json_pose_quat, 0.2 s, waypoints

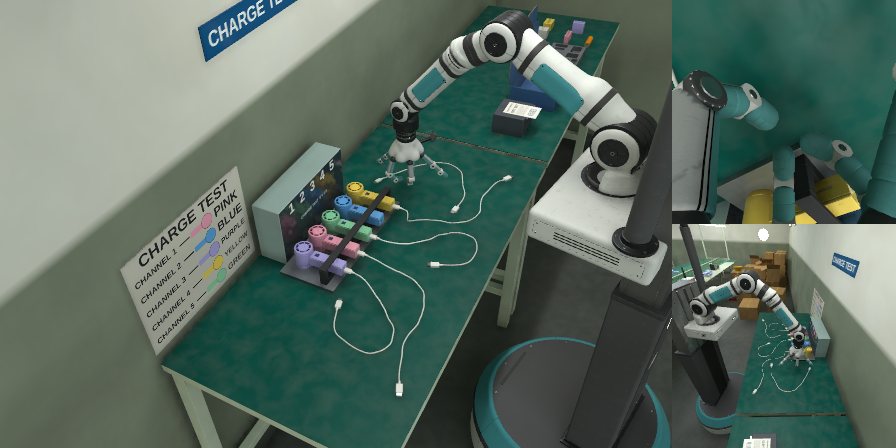R 661 -6 57, -2 0 -100, -24 97 1, 26, tips 0 -21 133, 113 -36 129, 12 16 133, -13 17 133, -112 -36 130. Base. Camera -248 1257 1218, 53 -54 -65, -75 -65 -7
{"arm": {"position": [0.661, -0.006, 0.057], "rotation": [0.011, 0.121, -0.993, -0.002], "gripper": 0.026, "thumb": [0.000, -0.021, 0.133], "index": [0.113, -0.036, 0.129], "middle": [0.012, 0.016, 0.133], "ring": [-0.013, 0.017, 0.133], "little": [-0.112, -0.036, 0.130]}, "base": [0.000, 0.000, 0.000]}

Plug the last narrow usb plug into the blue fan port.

{"arm": {"position": [0.691, -0.002, 0.059], "rotation": [0.006, 0.296, -0.955, -0.001], "middle": [0.013, 0.017, 0.133], "little": [-0.112, -0.037, 0.129]}}
